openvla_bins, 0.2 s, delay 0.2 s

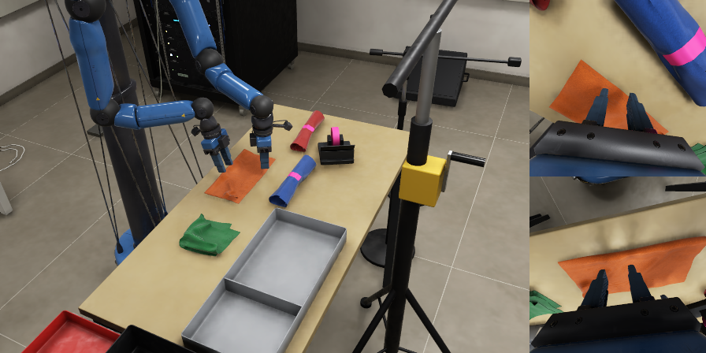R -140 -39 1911, 30 83 47, 47 -56 69, 37. L -1 -52 1915, 4 79 62, 7 61 -79, 35. Base. Camera 1165, -6 -80 -60

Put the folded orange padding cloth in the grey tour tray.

130 127 133 127 128 128 101 125 132 124 128 144 140 95 128 128 128
